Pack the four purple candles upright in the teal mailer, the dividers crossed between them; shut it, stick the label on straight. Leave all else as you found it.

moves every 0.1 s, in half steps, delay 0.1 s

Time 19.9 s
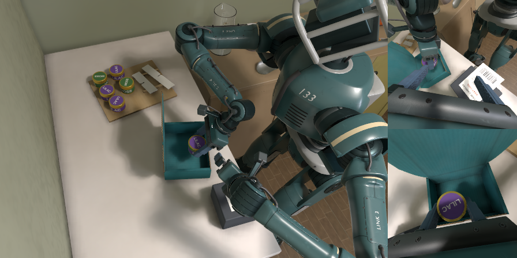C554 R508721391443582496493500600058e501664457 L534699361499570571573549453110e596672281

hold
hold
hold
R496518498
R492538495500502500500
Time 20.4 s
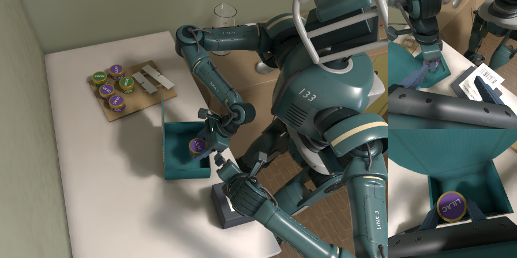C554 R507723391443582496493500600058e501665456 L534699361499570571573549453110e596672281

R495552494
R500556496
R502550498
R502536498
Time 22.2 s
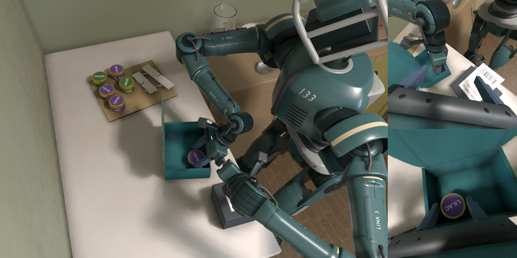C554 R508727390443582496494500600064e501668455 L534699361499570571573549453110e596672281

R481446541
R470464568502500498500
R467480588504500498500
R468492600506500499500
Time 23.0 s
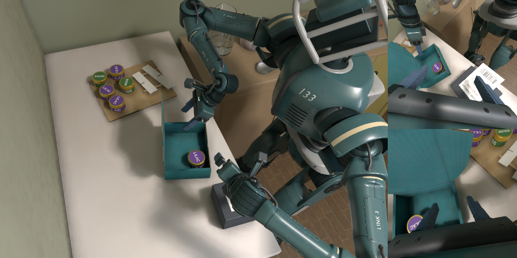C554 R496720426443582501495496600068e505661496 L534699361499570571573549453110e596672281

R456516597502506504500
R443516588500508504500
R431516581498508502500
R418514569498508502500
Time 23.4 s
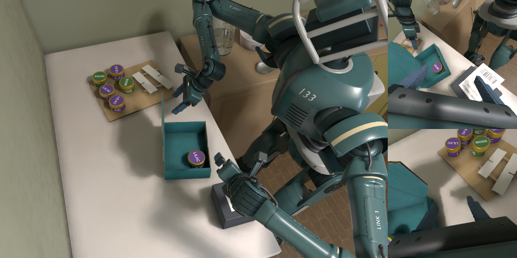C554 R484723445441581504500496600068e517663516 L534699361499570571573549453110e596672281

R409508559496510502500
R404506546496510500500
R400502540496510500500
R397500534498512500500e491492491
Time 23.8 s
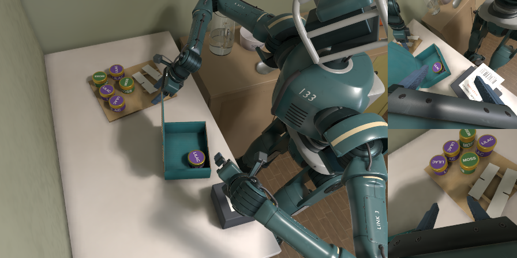C554 R464725456442581506507498600068e522664522 L534699361499570571573549453110e596672281

R395498527498512500500e482490480
R394494521498510500500
R392492517498510500500
R393490513498512500500
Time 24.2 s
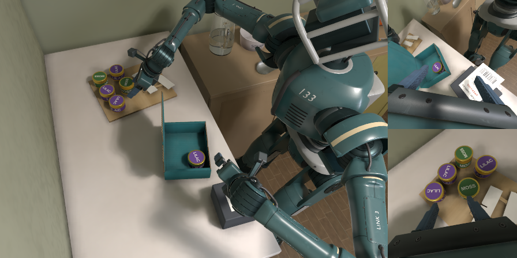C554 R442724462443582509515499599068e516663516 L534699361499570571573549453110e596672281

R399492512498512500500
R421492508498508500500
R448494504500506500500
R470496500
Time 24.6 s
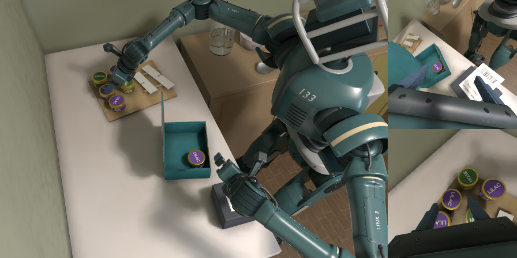C554 R425723464444582513522500598068e510664507 L534699361499570571573549453110e596672281

R484498499
hold
R498500500
hold
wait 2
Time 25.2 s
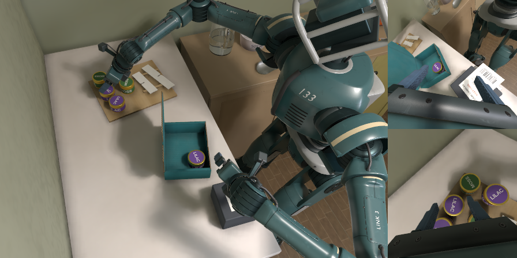C554 R423723464444582513522500597068e509664505 L534699361499570571573549453110e596672281

R500510500
R498520500
R498534500e497508494
R496540500e495510492
R496544500e493512489
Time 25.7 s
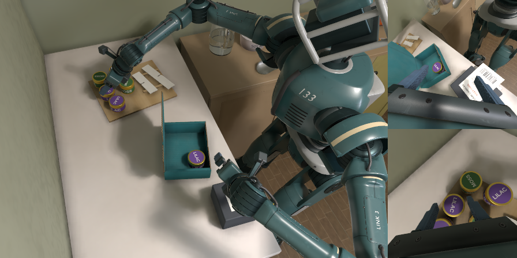C554 R422728464444582513522499598068e509666504 L534699361499570571573549453110e596672281

R496542500498502500500e495516490
R496530500e495514492
R496518502
R498510502
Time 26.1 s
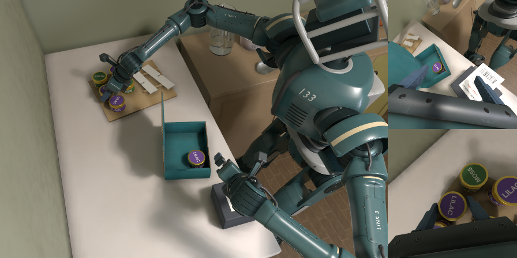C554 R421736464444582513523500597068e508669502 L534699361499570571573549453110e596672281

R500502500
hold
R500500500500500500478
R500500500
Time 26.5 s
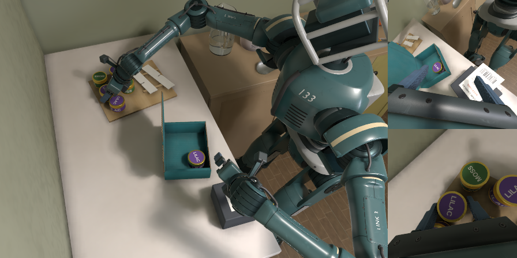C554 R421736464444582513523500597067e508669502 L534699361499570571573549453110e596672281

hold
hold
hold
hold
R500482500
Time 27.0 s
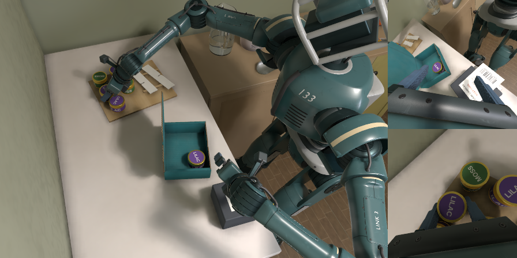C554 R421736464444582513523500597058e508669502 L534699361499570571573549453110e596672281

R502462500
R508440497500498502500
R521430494502498502500
R549440490504498502500
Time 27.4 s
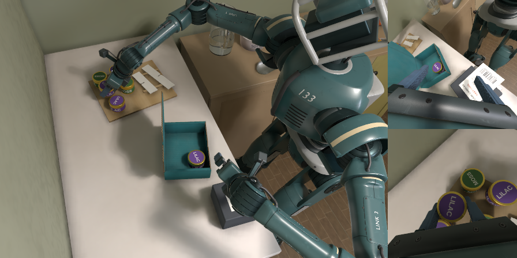C554 R423725463443581513522500598058e509664505 L534699361499570571573549453110e596672281

R575458488506498504500
R595474494510496505500
R604484501512496503500
R608492505514496501500e531488541
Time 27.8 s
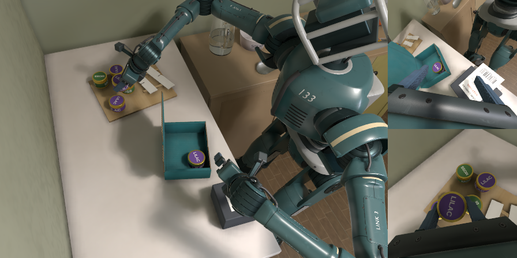C554 R442718462440579516520495598058e516661514 L534699361499570571573549453110e596672281

R610494507514496499500
R608498501514494497500
R607502491510494497500
R603500472506494497500
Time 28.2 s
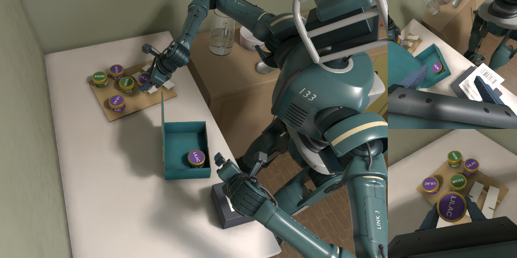C554 R464717461440577520515486598058e521660520 L534699361499570571573549453110e596672281

R598500454502492494500
R590504435499490494500e471490465
R581506422495490494500
R571506414492490495500
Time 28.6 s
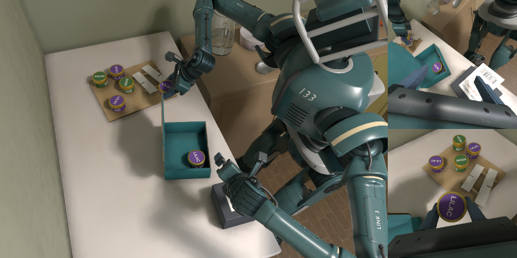C554 R483717449441579516508487599058e515659514 L534699361499570571573549453110e596672281

R566506409490490495500
R560506405490488495500
R556506402490488497500
R552508402490488499500e462504401
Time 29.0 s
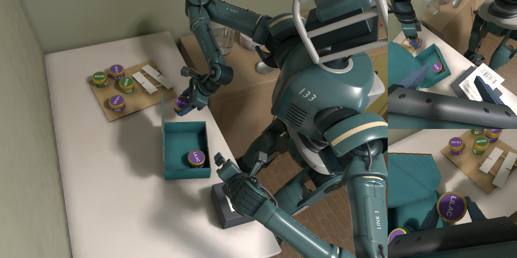C554 R496718429442581505500494600058e505660496 L534699361499570571573549453110e596672281

R548508406490490499500e470504401
R536506427492492497500
R522504452494494498500
R512502473
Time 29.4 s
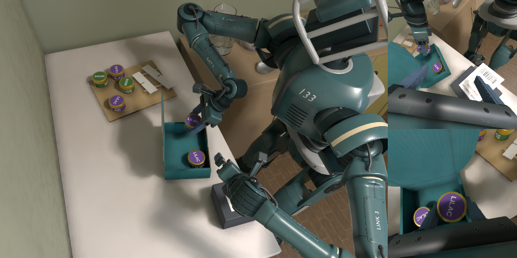C554 R504720413443582497494499600058e501661480 L534699361499570571573549453110e596672281

R505500482
R503500492
hold
hold
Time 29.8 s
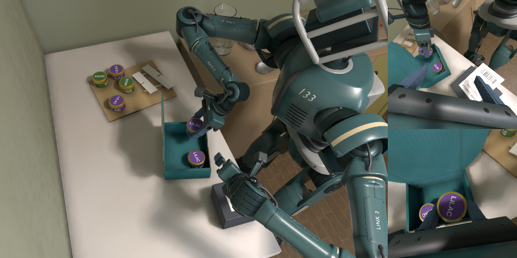C554 R505720411443582497494500600058e501661477 L534699361499570571573549453110e596672281

hold
hold
R499512494
R497526492
R499540492
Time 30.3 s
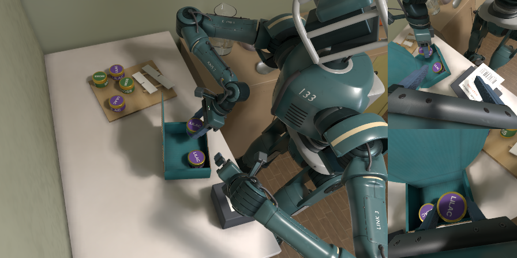C554 R505722410443582497494500600058e500663476 L534699361499570571573549453110e596672281

R500548496
R502552500
R502550502
R502538502
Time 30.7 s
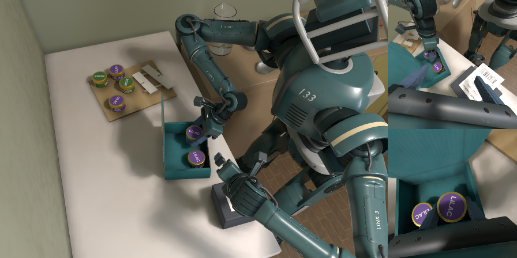C554 R505732409443582497494500600058e500669474 L534699361499570571573549453110e596672281

R502526502
R502516502
R500510500
hold
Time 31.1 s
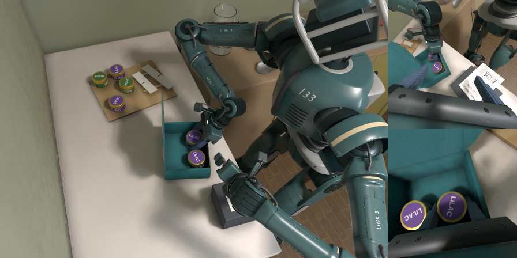C554 R505737410443582497494500600058e500672474 L534699361499570571573549453110e596672281

R502502500500500500510
R502502500500500500506
hold
hold
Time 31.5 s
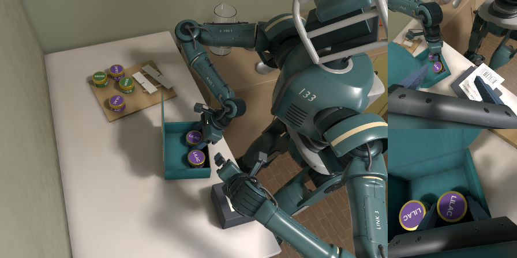C554 R505737410443582496494500600064e500672474 L534699361499570571573549453110e596672281

hold
hold
R500484500
R502466500
R504446502
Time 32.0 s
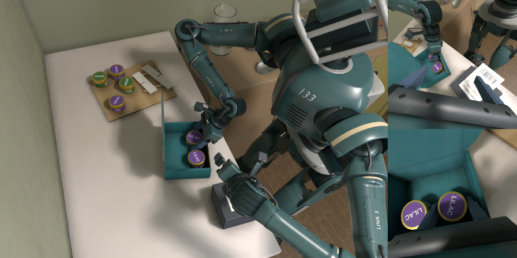C554 R506734410443582496494500600064e500670474 L534699361499570571573549453110e596672281

R501436506
R490440521500498500500
R477452540502494498500
R467472563502492496500
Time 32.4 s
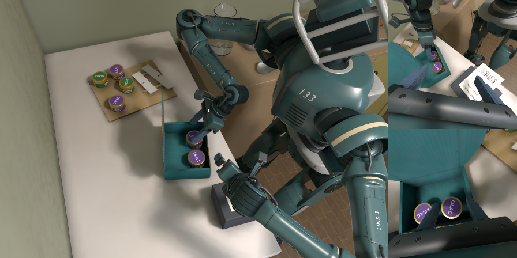C554 R504722414443582496492500600064e501662482 L534699361499570571573549453110e596672281

R461490583502490496500
R458504595502490498500
R454508595502490502504
R443508588500492504500e575500615
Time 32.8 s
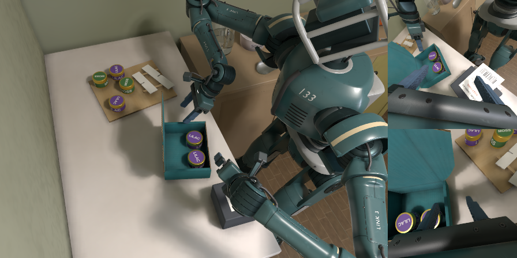C554 R495721433445583493484498599067e512662510 L534699361499570571573549453110e596672281

R429508578500494506500e573506592
R414506565497498508500e559506565
R406502550497500508500e539508539
R397498536497502508500e515504513
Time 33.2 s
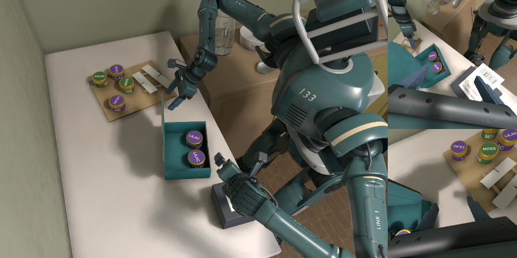C554 R478723447441580490482499598068e525663525 L534699361499570571573549453110e596672281

R394500525497506508500e496500498
R391498513495508508500
R389498505497510508500
R390500497497510508500
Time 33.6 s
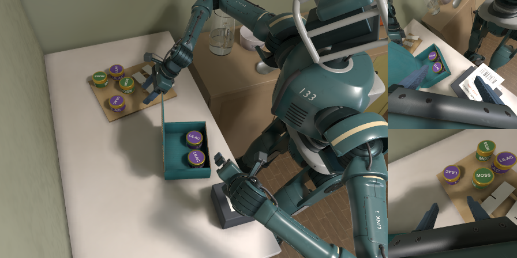C554 R455723452437577492487500599068e521663522 L534699361499570571573549453110e596672281

R394500491497512508500
R418500491500510504500
R449500492500506502500
R470500494500504502500
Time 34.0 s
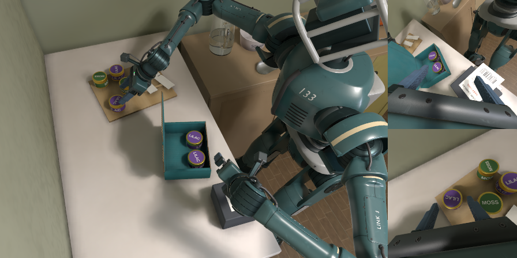C554 R437723451434575496493500600068e514663513 L534699361499570571573549453110e596672281

R484500495
R492500495500502502500
hold
R500500500
